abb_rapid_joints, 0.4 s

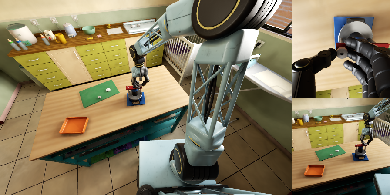R joints 1 21 28 111 -13 50 -58, 603 223 194, 1 0 -100, -3 100 0, 21, tips 0 -22 175, 30 17 177, 0 23 178, -30 18 177. Torso joints 520. Camera 14 200 784, 61 -2 -79, -4 -100 0
MoveAbsJ [0.9,21.4,28.3,111.1,-13.1,50.3,-57.8], vmax, fine, tool0;
g_MoveTo 21.4;
Set_thumb [0.0,-21.7,175.1];
Set_index [30.3,17.2,176.7];
Set_middle [0.0,23.1,178.0];
Set_ring [-30.3,17.5,176.9];
Set_torso [520.3];

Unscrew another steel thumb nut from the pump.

MoveAbsJ [8.1,23.4,37.5,110.9,-18.2,51.2,-95.9], vmax, fine, tool0;
g_MoveTo 6.3;
Set_thumb [0.0,-16.1,173.3];
Set_index [30.3,16.2,176.7];
Set_middle [0.0,16.5,176.3];
Set_ring [-30.3,16.6,175.9];
